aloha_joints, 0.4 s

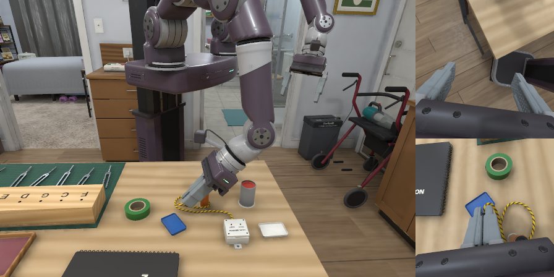R joints 19 52 39 77 131 -50 164, 302 -409 64, -52 -43 -74, -65 76 2, 5. L joints -10 26 19 105 43 37 64, 419 33 238, -4 -40 -91, -100 0 4, 94. Torso joints 802. Camera 579 -792 438, -47 78 -42, 85 53 3
[-0.174, 0.446, 0.327, 1.835, 0.746, 0.640, 1.118, 1.00, 0.337, 0.905, 0.677, 1.337, 2.291, -0.869, 2.865, 0.06, 0.802]

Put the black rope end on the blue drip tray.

[-0.174, 0.447, 0.326, 1.834, 0.744, 0.640, 1.120, 1.00, 0.482, 0.974, 0.643, 1.274, 2.398, -0.954, 2.907, 0.00, 0.802]
